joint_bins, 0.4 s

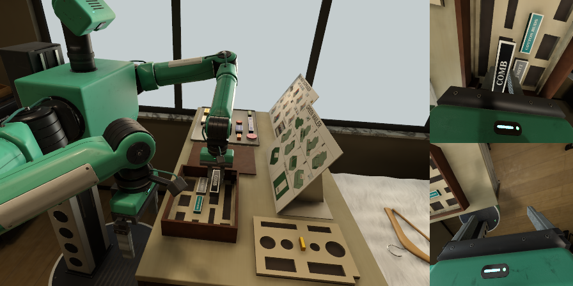R joints 101 82 -84 129 -78 102 -132, 404 -390 1034, 1 0 -100, 0 -100 0, 110. L joints 102 17 -110 106 -84 71 2, 496 -5 891, 0 0 -100, -100 -10 0, 28. Torso joints 584. Base. Camera 608 -749 1469, -14 86 -49, 98 19 4

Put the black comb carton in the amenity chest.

128 128 128 128 128 128 128 255 120 125 119 125 119 118 130 52 128 128 128 128
